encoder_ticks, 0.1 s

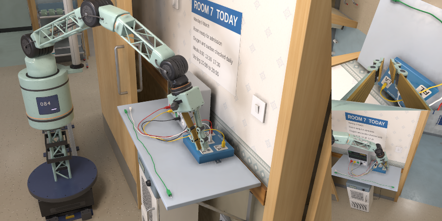R joints -30 63 53 4 41 -86, 1041 602 105, 33 23 -92, -85 -35 -39, 21. Torso joints 214. Camera 2124 82 883, -84 28 -46, 33 94 -2
1705,2764,2649,2088,2512,1074,21,214

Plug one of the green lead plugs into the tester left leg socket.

1685,2748,2706,1870,2446,1145,21,214
